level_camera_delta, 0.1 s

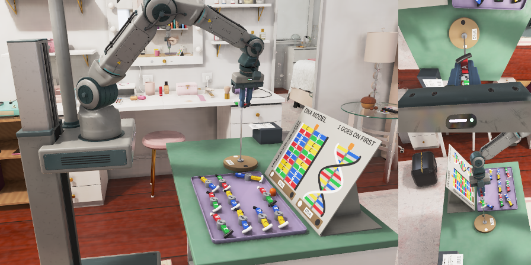R 169 302 1313, -6 98 20, -96 0 -28, 13. Base. Camera 1319, -1 30 95, 100 2 0

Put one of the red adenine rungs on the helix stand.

R501515500500500500487 B500500500
